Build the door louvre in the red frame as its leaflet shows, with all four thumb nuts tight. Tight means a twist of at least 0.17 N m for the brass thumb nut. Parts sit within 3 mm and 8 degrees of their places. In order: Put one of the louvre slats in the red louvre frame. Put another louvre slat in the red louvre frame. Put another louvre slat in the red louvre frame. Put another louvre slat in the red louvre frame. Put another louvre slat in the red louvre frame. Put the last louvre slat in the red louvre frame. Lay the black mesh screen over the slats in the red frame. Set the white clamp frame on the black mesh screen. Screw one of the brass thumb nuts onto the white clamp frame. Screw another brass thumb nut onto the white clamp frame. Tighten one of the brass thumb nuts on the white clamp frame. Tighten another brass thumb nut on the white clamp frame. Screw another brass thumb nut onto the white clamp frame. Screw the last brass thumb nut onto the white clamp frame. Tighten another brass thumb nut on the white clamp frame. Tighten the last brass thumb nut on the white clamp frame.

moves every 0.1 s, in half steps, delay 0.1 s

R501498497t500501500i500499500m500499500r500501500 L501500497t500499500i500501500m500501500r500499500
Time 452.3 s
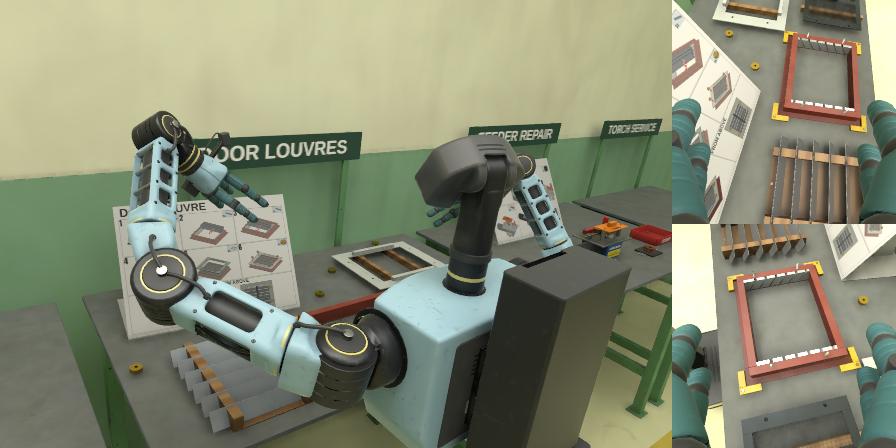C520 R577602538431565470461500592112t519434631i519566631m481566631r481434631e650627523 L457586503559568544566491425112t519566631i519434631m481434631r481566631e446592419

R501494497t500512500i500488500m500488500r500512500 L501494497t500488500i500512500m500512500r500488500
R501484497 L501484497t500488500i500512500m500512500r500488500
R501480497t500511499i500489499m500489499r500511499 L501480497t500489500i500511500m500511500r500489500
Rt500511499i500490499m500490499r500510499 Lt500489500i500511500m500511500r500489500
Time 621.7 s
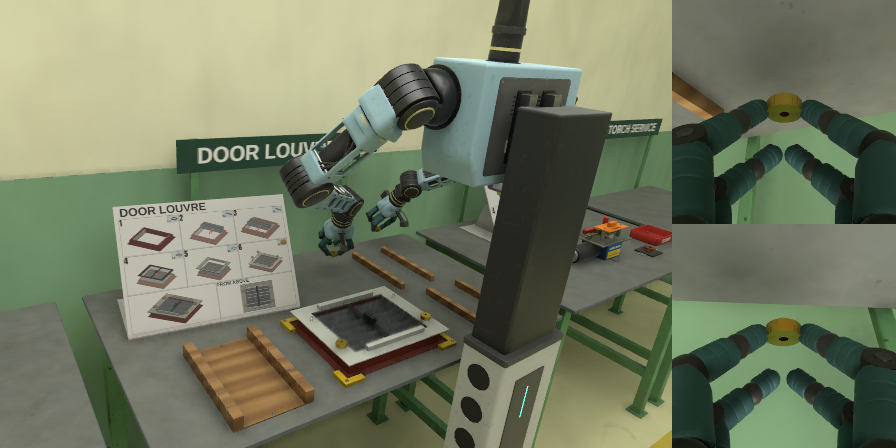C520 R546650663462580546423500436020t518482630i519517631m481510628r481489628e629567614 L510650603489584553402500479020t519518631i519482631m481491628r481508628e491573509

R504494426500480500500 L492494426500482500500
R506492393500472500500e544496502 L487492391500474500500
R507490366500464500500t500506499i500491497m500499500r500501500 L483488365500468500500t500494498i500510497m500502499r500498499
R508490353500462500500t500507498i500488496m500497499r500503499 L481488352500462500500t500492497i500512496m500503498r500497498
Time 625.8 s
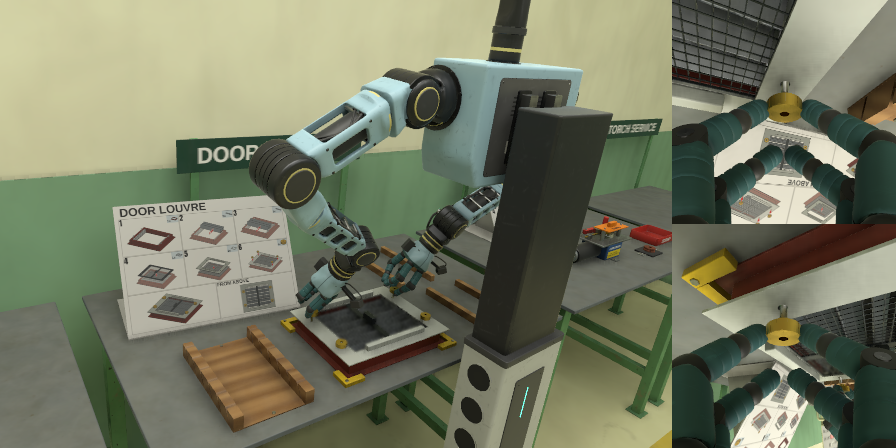C520 R548650550441580490517500401020t518482631i519517631m481510628r481489628e637579601 L497650516455584530445500417020t519518631i519482631m481491628r481509628e484555454

R502514499 L502514499
R502512499 L503512501
R503510501t500505498i501492497 L504510499
R503506501i501492497
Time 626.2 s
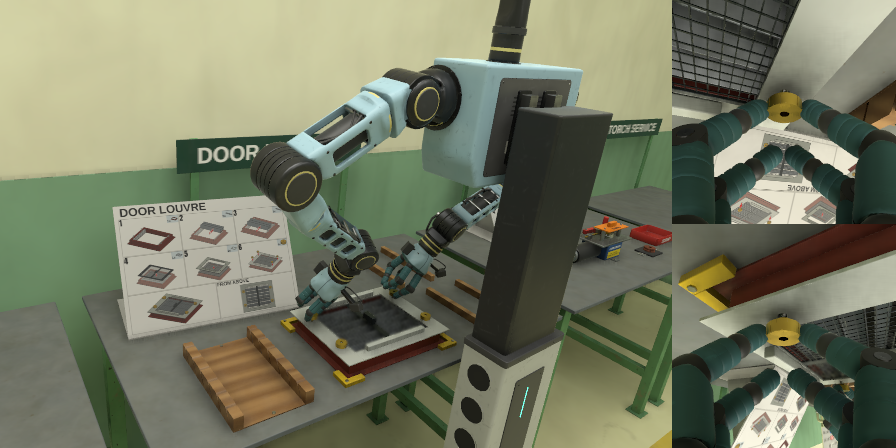C520 R548652550441580490517500401020t518482631i519517631m481510628r481489628e636580600 L497652516455584530445500417020t519518631i519482631m481491628r481509628e485556454

Ri501492497 L502504499
Ri501490497m500499500r500501500 Lt500494498i501509497m500501500r500499500
Ri501491497r500500501 Lt500495498i501508497m500500501
Ri501491497 Lt500494498i501509497m500501500
Ri501491497 Lt500493498i501511496m500503499r500497499
Ri501491497m500501500r500500499 Lt500492498i501513496m500505498r500496499
R503500501499504498500i501490497m500500499r500501499 L504500499500504500500t500489496i501517493m500508496r500493496
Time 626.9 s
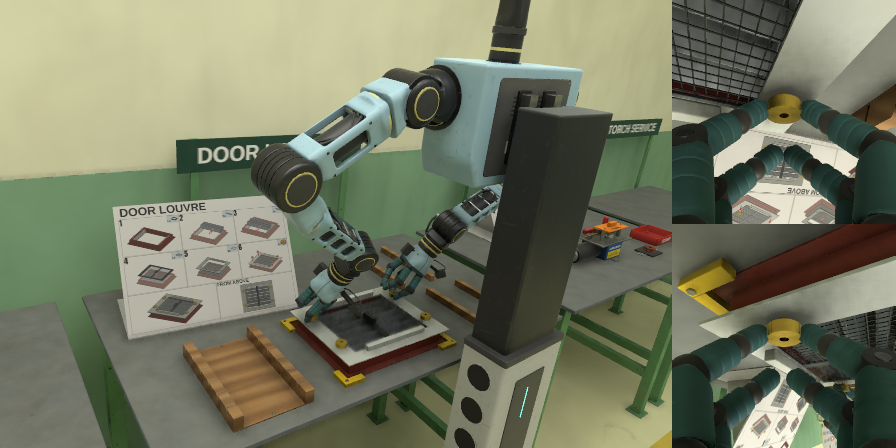C520 R548653550441580490517500401020t518482630i519518631m481510628r481489629e636580600 L497653516455584530445500417019t519518630i519483631m481493628r481507628e485557454

R503500501501522494500i501490497m500499500 L504500502496520493500t500488496i501519492m500509496r500491496
R501500502501548487500i501489497 L503500505488542486500i501520492
R498502504500584478500t500505498i502489496e486546425 L503502508475574476500i501519492m500508496
R498502508495614470500t500507498i502487496m500497499r500503499 L505504511464602471500t500492498i501512496m500502499r500498499
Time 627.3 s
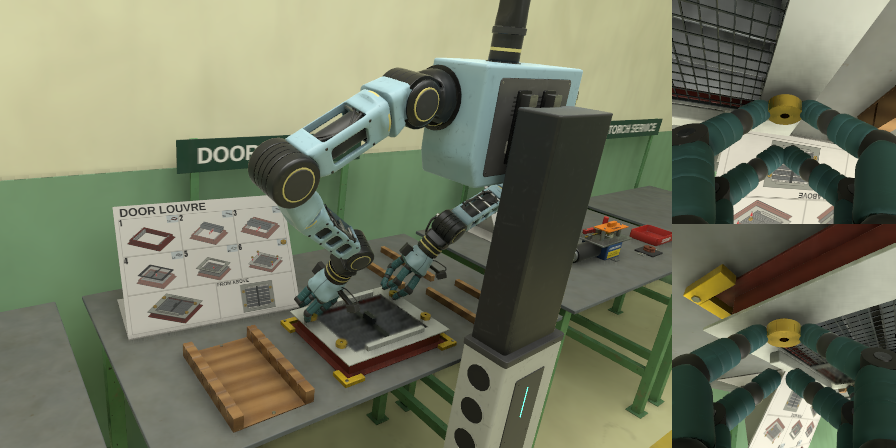C520 R548653551446584505489499401019t518482630i519517631m481508628r481490628e636584595 L497653516470590532425498433018t519518630i519484630m481494627r481506627e483552454

R501502512490634466500t500506498i502489496m500499499r500502499 L507504514454620470500t500496499i501507498m500497501r500503501
R502502513482644466500t500508498i502486495m500497499r500504499 L510504515451628477500t500494498i501509497m500499500r500501500
R507502514477648469500t500509497i502484494m500496498r500505498 L514502514454630485500i501511496m500502499r500499499
R510502515472648473500t500510496i501481492m500494497r500506497 L519502511460634493500t500492497i501513495m500504498r500496498
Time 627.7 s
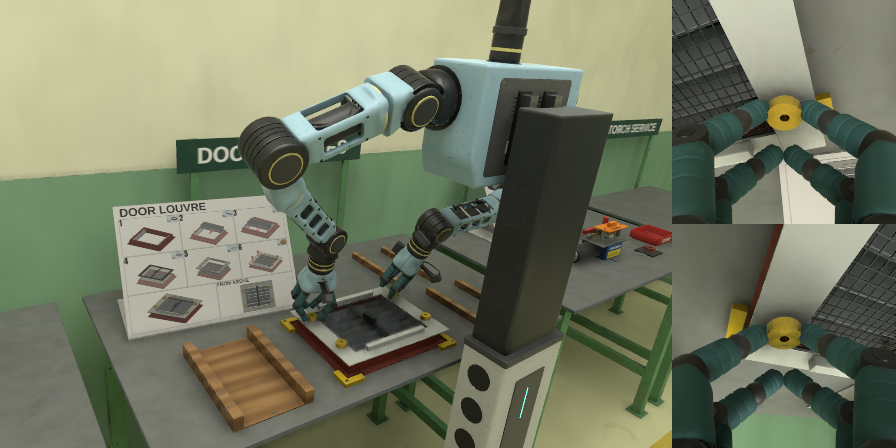C520 R548653553471592525430498428019t518483630i519517631m481507627r481493627e630591577 L499654518496598519401498487019t519518630i519483631m481492628r481507628e478547458

R515504512467648479500t500511496i501480491m500493496r500507496 L521500506473634499500t500490497i501515494m500506497r500494497
R518504509464648485500t500512496i501479491m500492496r500508496 L522500500486636500500t500489496i501518492m500508496r500492496
R522504507463648495500t500513495i501479491 L520498494494634502500t500488496i501519492m500509496r500491496
R524504503468648502500i501479491m500492496r500508496 L519498490498634501500i501519492
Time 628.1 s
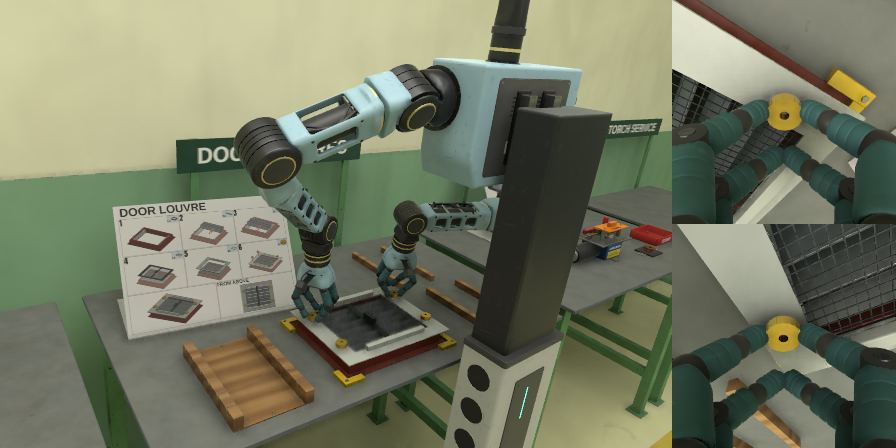C520 R551654555501599515401499511018t518482630i519516630m481506627r481494627e626593562 L502655517506600506422501563018t519517630i519483631m481494627r481506627e476548462

R525502498477648505500i501479491e512496427 L517498489500632500500i501519492r500492497
R523500492489648505500i501479491 L513498487500624500500t499492497i501514494m500506497r500494497
R520500487497648502500i501479491 L511498488500602500500t500497499i500505498m500502499r500498499
R518500483500648500500i501480491 L509498492500576500500t500501500i500499500m500499500r500501500
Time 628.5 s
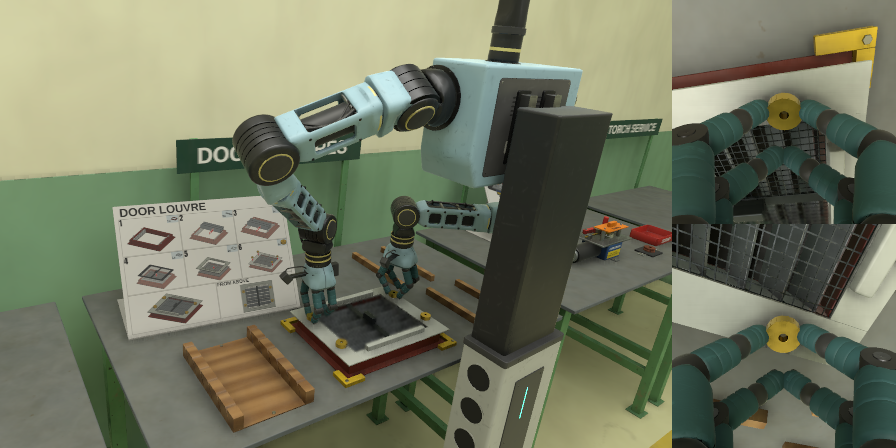C520 R554655553506600505439500579018t518482630i519516630m481506627r481494627e627592550 L503655515509600502475500597019t519517630i519482631m481493627r481506627e475548464

R514500481502646499500i501480491e493486435 L508498494500546500500t500503500i500497500m500497500r500503500
R511498481502646499500i501480491e495490460 L505498497t500505500i500496500m500495500r500505500e496496508
R506498479502646499500i501480491e497498488 Lt500508500i500494500m500488502r500512502
R501498480500648500500i501479491e500500500 Lt500504501i500496500m500487503r500513503
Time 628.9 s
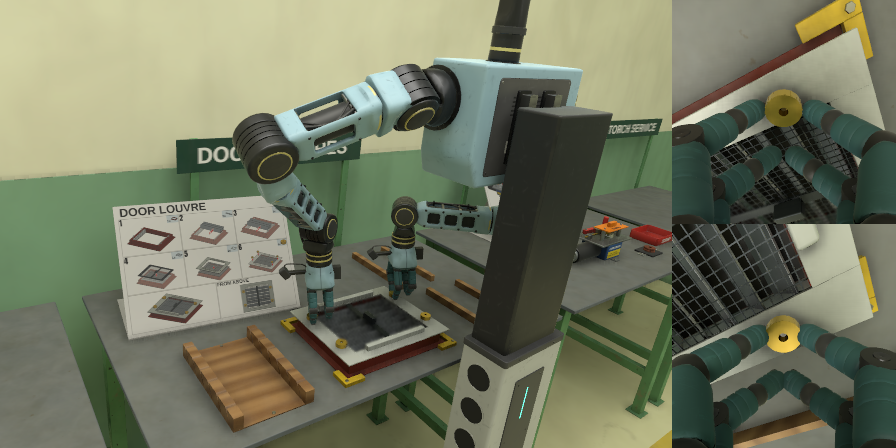C520 R555655551509600500505500600018t518482630i519516630m481506627r481494627e626590542 L504655515509600501489500599029t519523630i519478631m481488628r481512628e475547465

R497500481500648500500i501480491e501502504 Lm500489503r500511503
R493500483500646500500i501479491e501500502 Lm500493502r500507502
R490498485500644500500i502480491e500500500 Lm500496501r500505501
R488498489500636500500t500510497i501484494m500494497r500506497e502500499
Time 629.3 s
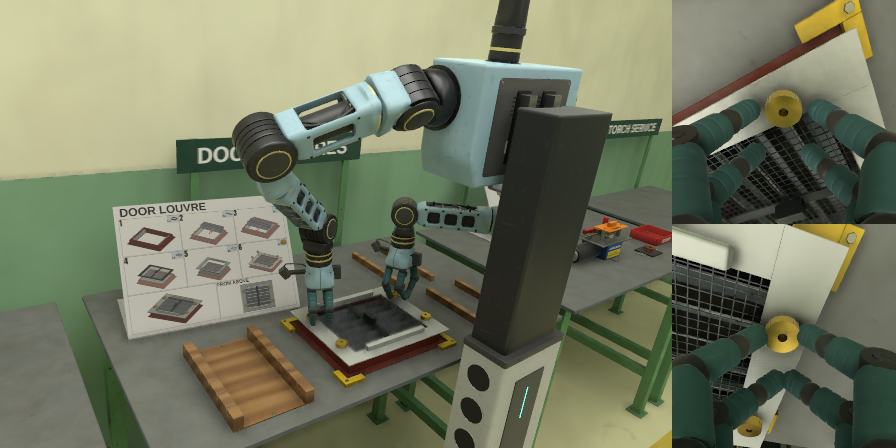C520 R554655547506600493581500559018t518482630i519516630m481506627r481494627e626591542 L504655515509600501489500599033t519524631i519476631m481477631r481523631e475547465

R489498491500612500500t500504499i500495498m500498499r500502499e501498494
R492500496501582502500t500499500i500501500m500501500r500499500e501500497 Lm500499500
R496500498501548502500t500497500i500504500m500503500r500497500e502500499
R499500498t500496500i500505500m500505501r500495501
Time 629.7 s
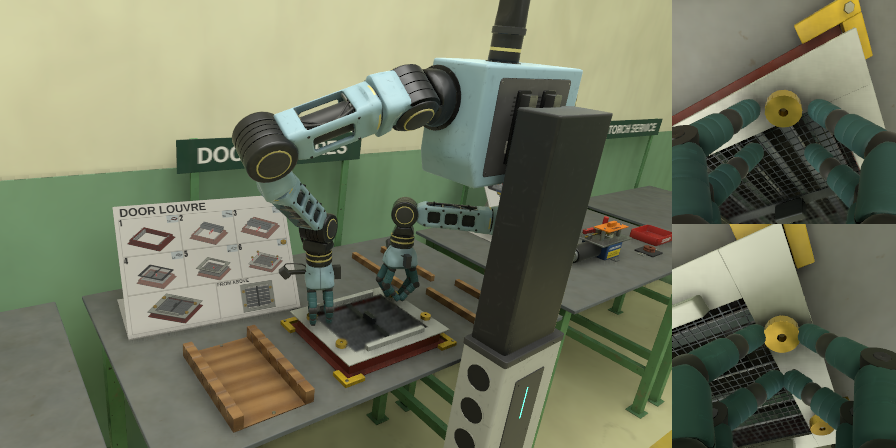C520 R552655547502600492598500520023t518479631i519518630m481507627r481492627e627590542 L504655515509600501489500599032t519524631i519476631m481476631r481524631e475547465

Rt500494500i500507500m500512502r500489502
Ri500505500m500513503r500487503
Rt500499500m500512503r500489503
Rr500493502
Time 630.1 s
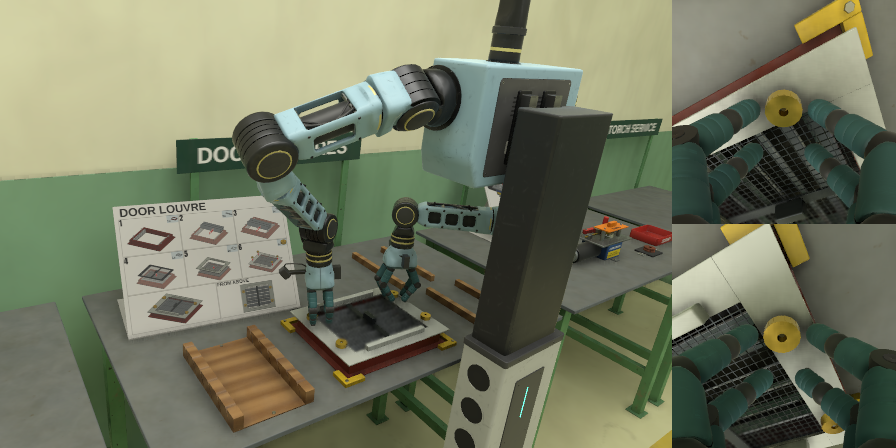C520 R552655546501600492599500517034t518474631i519524630m481520630r481480630e627590542 L504655515509600501489500599032t519524631i519476631m481476631r481524631e475547465

R503498501500498500500r500496501 L500498500501496502500
R503498505500480500500i500500501m500503501r500497501 L497498502501476502500
R505498511500456500500 L492498503500450500500
R504498517500420500500 L487498502498412501500
